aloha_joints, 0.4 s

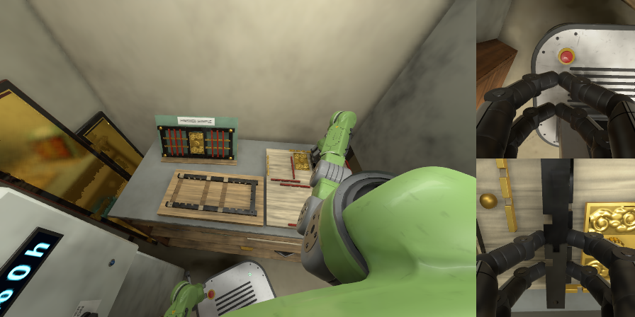R joints 51 33 34 33 137 124 24, 440 -642 838, 1 0 -100, 48 88 0, 16, tips 18 -15 146, 18 16 146, -18 16 146, -18 -16 146. L joints -27 -39 15 80 18 -65 135, 158 157 492, 0 0 -100, 0 -100 0, 0, tips 18 9 146, 18 -4 146, -18 -7 146, -18 6 146. Torso joints 658. Base. Head -22 50. Camera 102 -32 1500, 59 -24 -77, -38 -92 0
[-0.476, -0.685, 0.258, 1.393, 0.308, -1.133, 2.354, 0.00, 0.018, 0.009, 0.146, 0.018, -0.004, 0.146, -0.018, -0.007, 0.146, -0.018, 0.006, 0.146, 0.893, 0.584, 0.590, 0.572, 2.394, 2.164, 0.421, 0.12, 0.018, -0.015, 0.146, 0.018, 0.016, 0.146, -0.018, 0.016, 0.146, -0.018, -0.016, 0.146, 0.658, 0.000, 0.000, 0.000, -0.391, 0.879]

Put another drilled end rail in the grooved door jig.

[-0.478, -0.670, 0.228, 1.411, 0.309, -1.137, 2.358, 0.00, 0.018, 0.006, 0.145, 0.018, -0.001, 0.145, -0.018, -0.003, 0.144, -0.018, 0.003, 0.144, 0.769, 0.204, 0.935, 0.718, 2.279, 2.378, 0.414, 0.01, 0.018, 0.006, 0.136, 0.018, -0.013, 0.131, -0.018, -0.013, 0.131, -0.018, 0.013, 0.131, 0.659, 0.000, 0.000, 0.000, -0.391, 0.879]
